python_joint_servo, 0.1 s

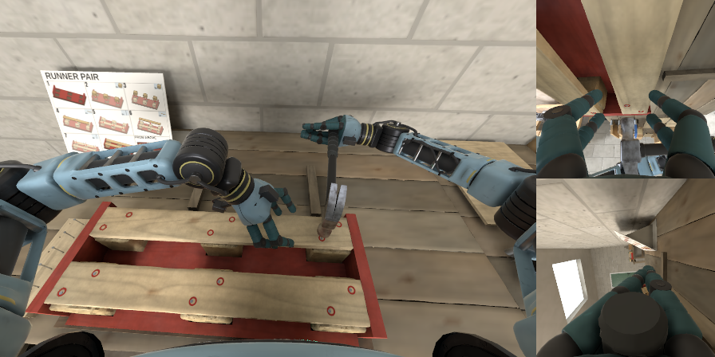R joints 78 48 -95 69 8 57 -105, 602 -121 165, 22 98 0, -8 2 -100, 0, tips 19 22 128, 19 31 141, -19 17 141, -19 -11 140. L joints 77 41 -76 131 -88 66 79, 314 -31 125, -8 -57 -82, 99 -14 0, 59, tips 19 38 131, 19 -38 131, -19 -38 131, -19 38 131. Torso joints 621. Base. Head 0 50. Camera 131 -1 504, 63 0 -77, 0 -100 0
right.servo_j([1.353, 0.835, -1.651, 1.210, 0.138, 0.987, -1.826])
right.gripper.move(0.000)
right.move_thumb(0.019, 0.022, 0.128)
right.move_index(0.019, 0.031, 0.141)
right.move_middle(-0.019, 0.017, 0.141)
right.move_ring(-0.019, -0.011, 0.140)
left.servo_j([1.351, 0.709, -1.334, 2.280, -1.537, 1.148, 1.384])
left.gripper.move(0.059)
left.move_thumb(0.019, 0.038, 0.131)
left.move_index(0.019, -0.038, 0.131)
left.move_middle(-0.019, -0.038, 0.131)
left.move_ring(-0.019, 0.038, 0.131)
torso.move(0.621)
base.move(0.000, 0.000, 0.000)
head.move(0.002, 0.880)

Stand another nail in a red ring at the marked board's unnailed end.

right.servo_j([1.371, 0.839, -1.667, 1.216, 0.134, 0.982, -1.773])
right.move_thumb(0.019, 0.056, 0.090)
right.move_index(0.019, -0.029, 0.120)
right.move_middle(-0.019, 0.007, 0.139)
right.move_ring(-0.019, -0.012, 0.140)
left.servo_j([1.351, 0.710, -1.334, 2.282, -1.538, 1.147, 1.385])
left.gripper.move(0.060)
head.move(0.000, 0.881)
